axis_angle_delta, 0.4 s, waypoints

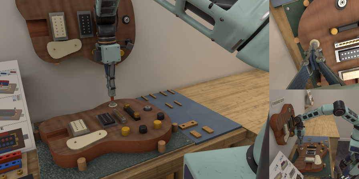R 566 281 113, 1 0 -100, -95 -32 -1, 0. Base. Camera -209 281 412, 93 -11 -36, -13 -99 -5

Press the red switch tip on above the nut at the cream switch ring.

position: 0.0 0.0 -2.0; rotation: -0.58 0.82 0.00 0.4
base: 0.0 0.0 0.0
